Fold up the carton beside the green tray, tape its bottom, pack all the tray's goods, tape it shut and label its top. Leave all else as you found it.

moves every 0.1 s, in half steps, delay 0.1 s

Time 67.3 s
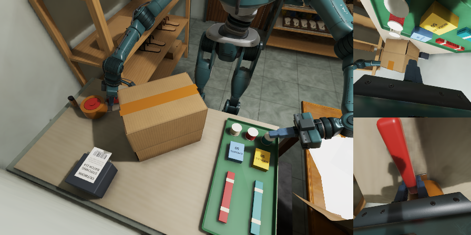C554 R418667387467594493521500402022e460601461 L579636324411544512487499401000e652590386

hold
hold
hold
hold
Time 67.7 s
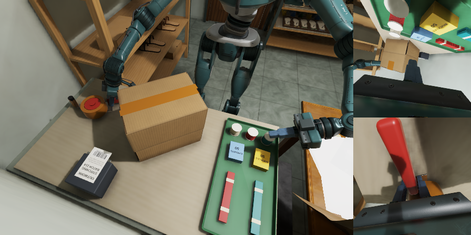C554 R418668387467594493521501402036e460602461 L578636324411544512487500401000e652590386

hold
hold
hold
hold
hold
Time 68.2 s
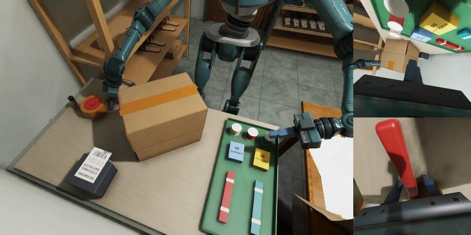C554 R418668387466594493521500402055e460602461 L578636324411544512487500401000e652590386

hold
R499500503
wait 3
R517456504
R538412507500500500540
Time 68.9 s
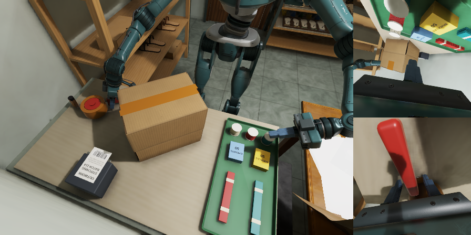C554 R419667388466594493521501402055e459602463 L578636324411544512487500401000e652590386

R569404510500500500540
R599424512500500500540
R612436511500500500533
R613438513500500496500
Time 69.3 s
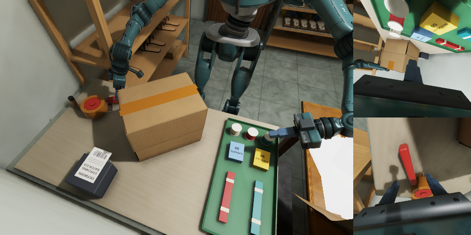C554 R435649390466594492522500402081e455601469 L578636324411544512487500401000e652590386

R615444512495500484500
R613454508488502467500
R603470505480504444500
R592482502474506424500
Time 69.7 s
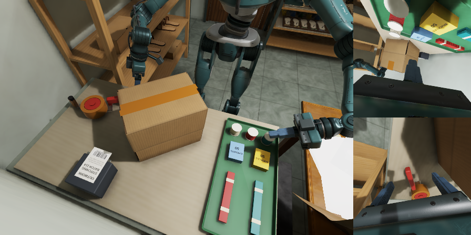C554 R458638392481597486520490403100e456603472 L578636324411544512487500401000e652590386

R588488500473510415500
R590490499474514412500
R590494499478518412500e538558547
R587496501481520412500e551566546
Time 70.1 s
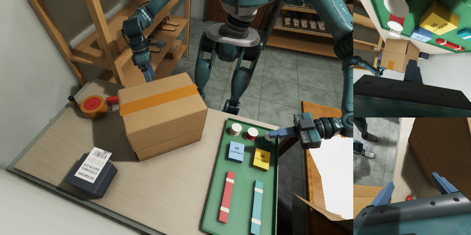C554 R477635392537587467498466406100e460612482 L578636324411544512487500401000e652590386

R579498501485524414500e563566545
R572496501488526415500
R567494500489530417500
R565496498492534417500
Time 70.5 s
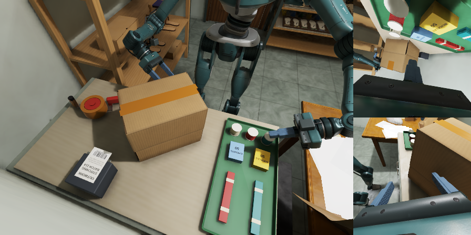C554 R493634392573546449459469414100e475626492 L578636324411544512487500401000e652590386

R567498500493538419500
R565500501495538427500
R542500502498526453500
hold
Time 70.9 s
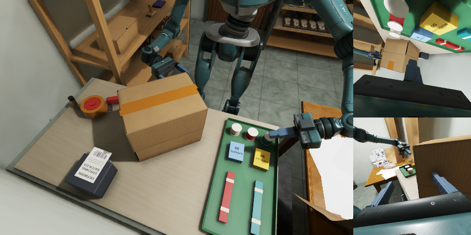C554 R507634392570503428428498430100e498636501 L578636324411544512487500401000e652590386

hold
R499500498
hold
hold
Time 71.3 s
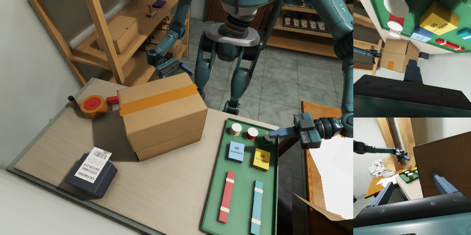C554 R507634392568500427427500432100e498636501 L578636324411544512487500401000e652590386

B501500496
B505501484
R500500500 B511501468
B517502452
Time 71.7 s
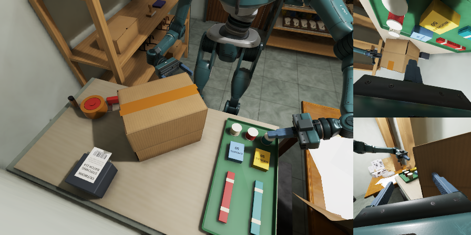C554 R504634393566501425425500434100e498636503 L574636323411544514484499401000e647590380

B521502440
B524503432
B524502430
B523502433
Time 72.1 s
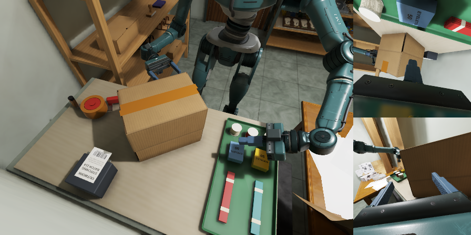C554 R486634398552501414414500448100e501636508 L542636317415544530466500406000e623590359

B520502440
B516502452
B511501467
B505501484
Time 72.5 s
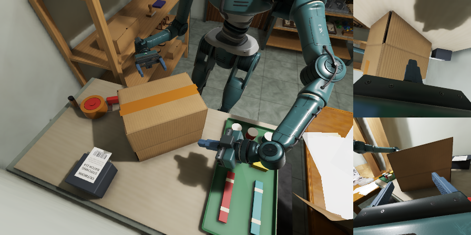C554 R471634406537501407407500463100e503636512 L512636317421544544451500413000e602590347

hold
hold
hold
hold
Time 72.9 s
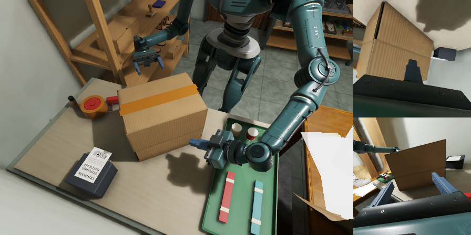C554 R470634407536501407407500464100e503636512 L510636318422544545450500413000e601590347

R507506455 L473506503
R515512412 L448512508
R518516391 L432514509500502500500
R516516392500502500500 L436514508
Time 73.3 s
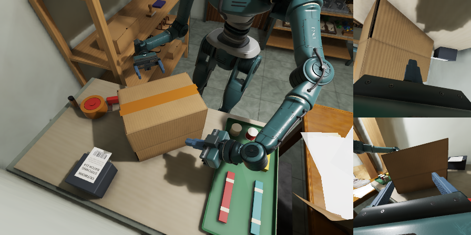C554 R472635395536500407407500464100e501637501 L503638319422544545450500413000e592591348

R516514396 L446508516500502500500
R517512405 L459508522
R516508430 L476504515
R513504454
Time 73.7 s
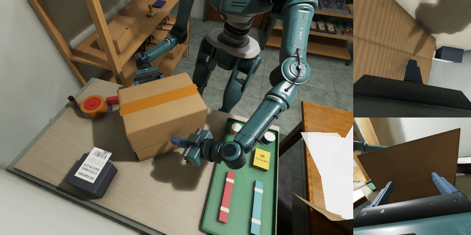C554 R475638375535500406406500465100e501636485 L493640322423544546449500414000e583592350

R508502478 L499498503
hold
hold
hold
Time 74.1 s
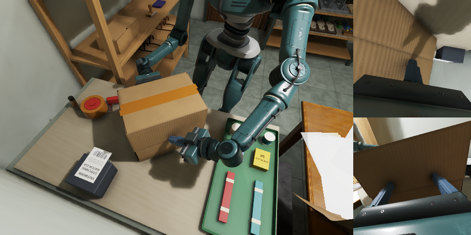C554 R477638370535500406406500465100e501635483 L492640323423544546449500414000e584592350

hold
R501500497 L499500503
R503500493 L497502507
R503500491 L495502510
R504500488 L494500513
hold
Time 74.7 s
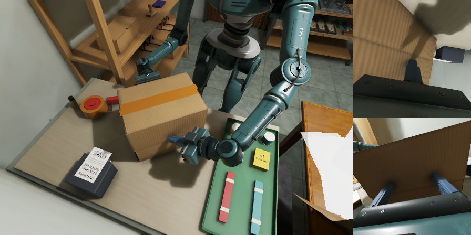C554 R477638370536500407407500464100e500635482 L492640323422544545450499413000e585592350

hold
R503500491 L495500515
L494500516
R505490490501504497500 L496492517
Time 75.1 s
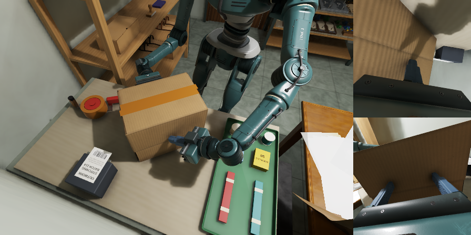C554 R477638370536500407407500464100e500635482 L492640323422544544451499413000e586592349

R509474492501504494500 L499476520
R515454497504504488500 L504458524
R520440501507502481500 L511442528
R524432504510502475500 L515434531
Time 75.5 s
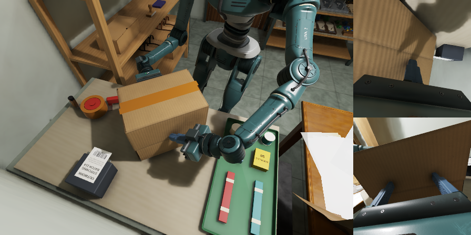C554 R479632371536500407407507464100e501636485 L494634324422545544451499413000e594590347

R524434504511504469500 L513436532
R519452500516504454500 L507452529
R510476493525504432500 L501476523
R505492490531502416500
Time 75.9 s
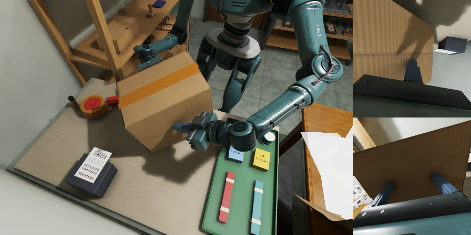C554 R482621373536500407413536466100e501636487 L497623326422545543451499413000e601586345

R503498491534502409500
R503500491536504408500
R503500491536504408500 L494498516
R504500488536502408500 L494498516
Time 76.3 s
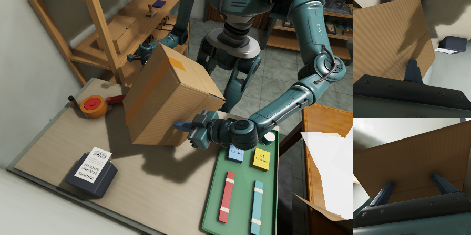C554 R482620374536499407455588482100e502636487 L498623326422545544451499413000e601586345

R505500490536502408500
R505500490537502410500 L492498517
R506500491535500411500
R506502491534500409500
